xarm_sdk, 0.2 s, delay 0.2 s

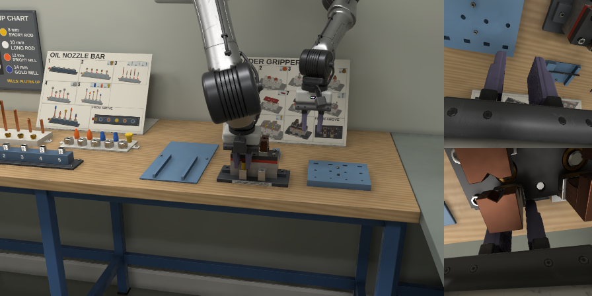R 130 -94 68, 0 21 -98, 100 -1 0, 21. L 310 -10 154, 0 0 -100, -100 1 0, 30. Base. Camera 298 -1309 573, -17 92 -36, 98 18 0
right.set_servo_cartesian([129.5, -94.3, 67.5, 179.9, -12.3, 89.2])
right.set_gripper_position(186)
left.set_servo_cartesian([309.9, -9.9, 153.8, 180.0, 0.0, -90.7])
left.set_gripper_position(267)
base.move(0.0, 0.0, 0.0)

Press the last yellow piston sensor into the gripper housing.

right.set_servo_cartesian([133.6, -71.7, 142.6, 179.9, -7.9, 89.2])
left.set_servo_cartesian([310.0, -10.2, 153.8, 180.0, 0.0, -90.7])
base.move(0.0, 0.1, 0.0)
